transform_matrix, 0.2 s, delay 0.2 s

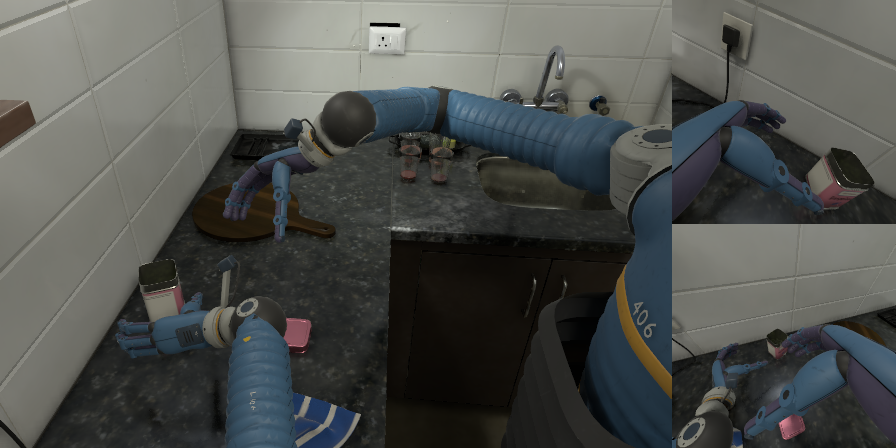R 663 -178 295, 32 55 -77, 76 -63 -13, 116, tips 15 -27 139, 23 111 142, 6 111 142, -11 112 137. L 835 -123 126, 59 -69 -42, -76 -65 0, 116, tips 15 27 139, 23 -111 142, 6 -111 142, -11 -112 137. Camera 452 509 778, 9 -82 -57, -99 -10 0
right matrix: 0.560 0.764 0.320 0.663 0.547 -0.631 0.550 -0.178 0.622 -0.133 -0.771 0.295; gripper: 0.116; thumb: 0.015 -0.027 0.139; index: 0.023 0.111 0.142; middle: 0.006 0.111 0.142; ring: -0.011 0.112 0.137
left matrix: 0.278 -0.757 0.591 0.835 -0.318 -0.653 -0.688 -0.123 0.907 0.003 -0.422 0.126; gripper: 0.116; thumb: 0.015 0.027 0.139; index: 0.023 -0.111 0.142; middle: 0.006 -0.111 0.142; ring: -0.011 -0.112 0.137

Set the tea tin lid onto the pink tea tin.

right matrix: 0.525 0.804 0.281 0.657 0.607 -0.585 0.538 -0.183 0.597 -0.112 -0.795 0.272; gripper: 0.114; thumb: 0.015 -0.021 0.141; index: 0.023 0.105 0.142; middle: 0.006 0.105 0.142; ring: -0.011 0.105 0.137
left ring: -0.011 -0.111 0.137
